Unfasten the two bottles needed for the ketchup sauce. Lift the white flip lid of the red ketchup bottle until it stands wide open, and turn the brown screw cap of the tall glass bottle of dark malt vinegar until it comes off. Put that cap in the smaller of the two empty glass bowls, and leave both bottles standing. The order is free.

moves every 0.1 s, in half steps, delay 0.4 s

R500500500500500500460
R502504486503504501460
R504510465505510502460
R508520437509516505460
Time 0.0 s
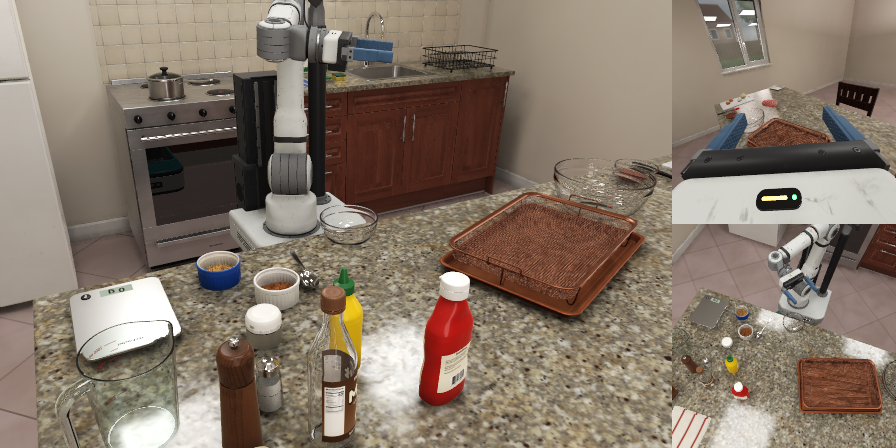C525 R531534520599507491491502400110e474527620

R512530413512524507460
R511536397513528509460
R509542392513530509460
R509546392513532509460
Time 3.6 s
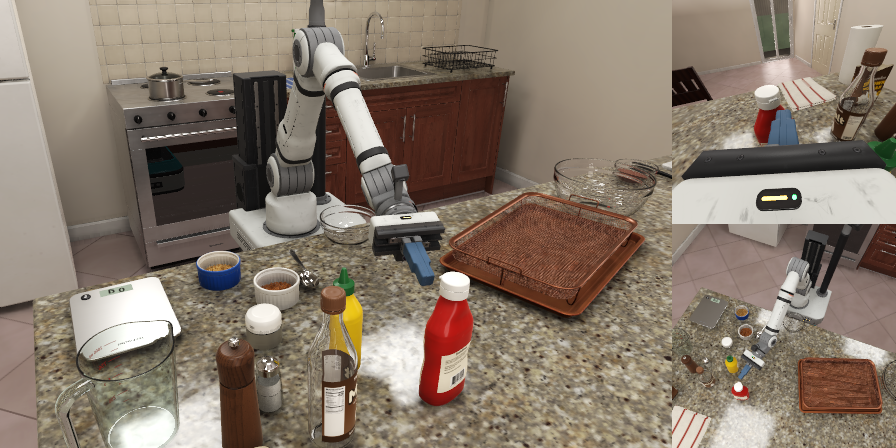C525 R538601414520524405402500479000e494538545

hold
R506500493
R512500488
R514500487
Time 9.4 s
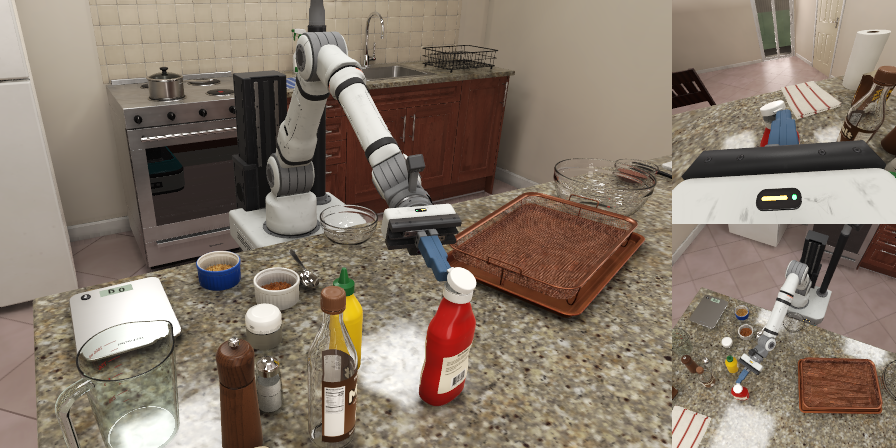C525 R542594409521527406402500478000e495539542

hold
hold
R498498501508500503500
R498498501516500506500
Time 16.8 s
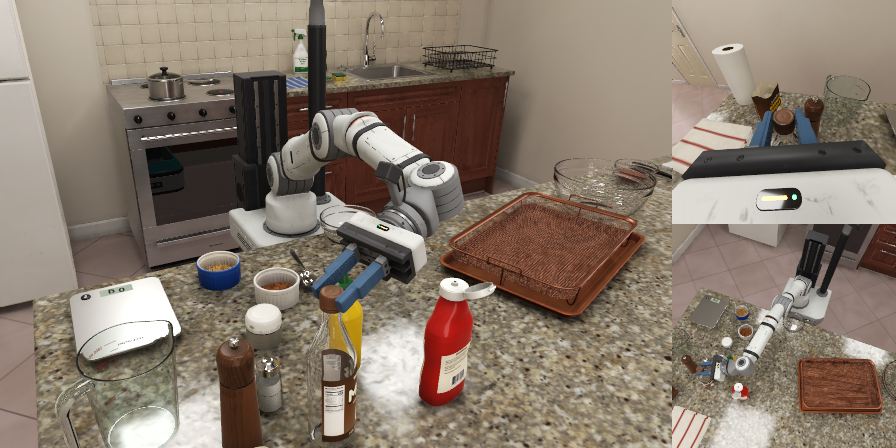C525 R500590385435534432428500569031e505573511

R498564490514500496500
hold
hold
R499562489514498496500
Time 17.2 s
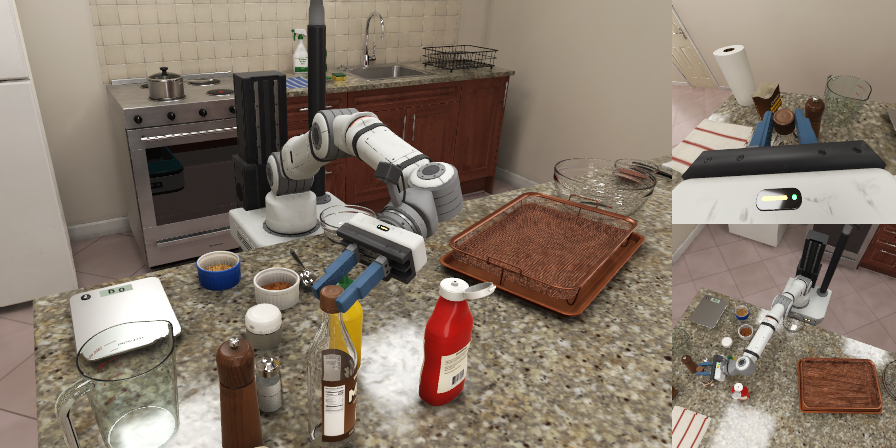C525 R500590385435533431428501569031e505574511

R499562487514494496500
R499562487514488496500
R499560489514482496500
R499560489514480496500
R498560490512480497500
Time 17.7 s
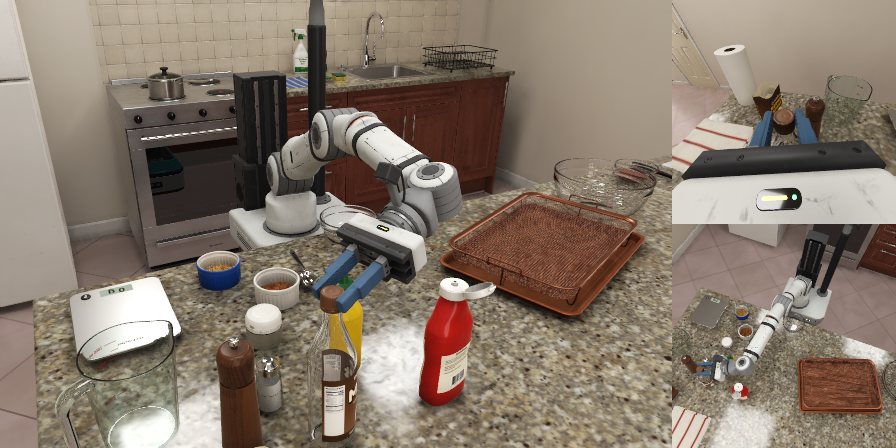C525 R501590385436533431427501568031e505573511

R498560490512476497500
R499560489512470497500
R499560489512468497500
R499560489514468496500
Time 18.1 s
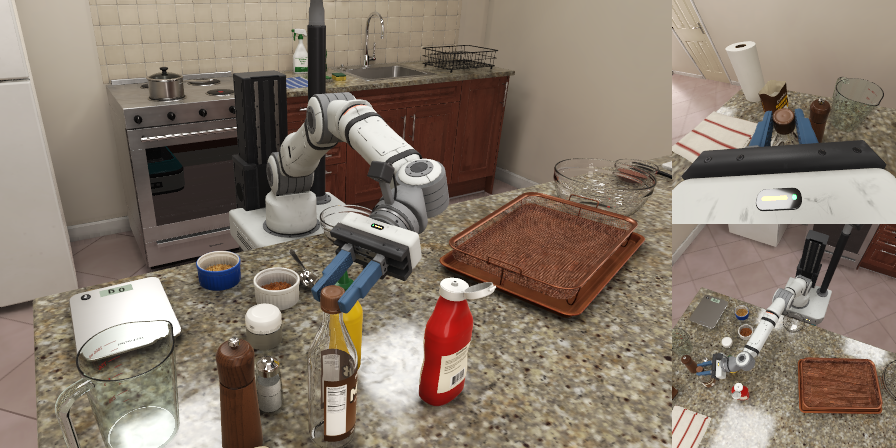C525 R501590385444534424420500560031e502566515

R499560489514468498500
R501560488513466499500
R502560490513466499500
R502560490513468499500
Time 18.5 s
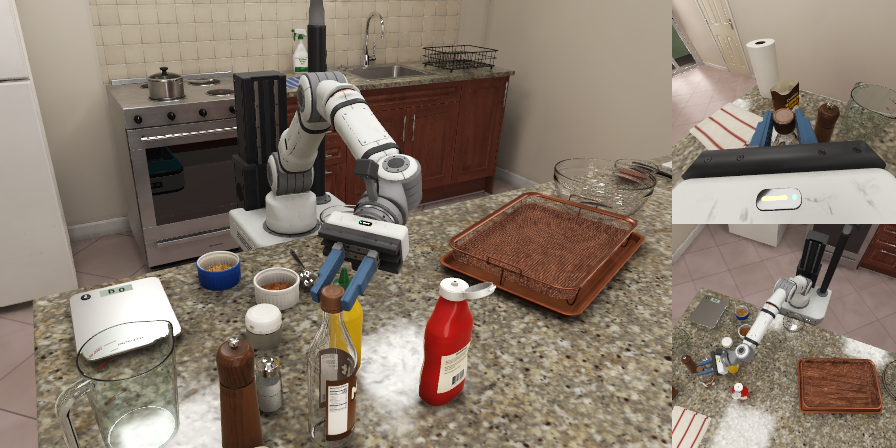C525 R501590385460533415409500542031e497557521

R502560490513474499500
R502560490513480499500
hold
hold
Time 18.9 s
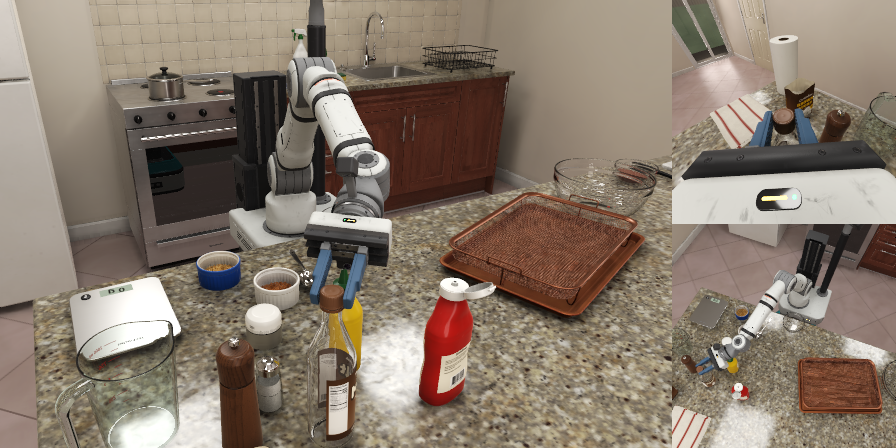C525 R502590385481534408402500521031e491551526

hold
R501550493509490500500
R501542493506482499500
R503544492508474498500
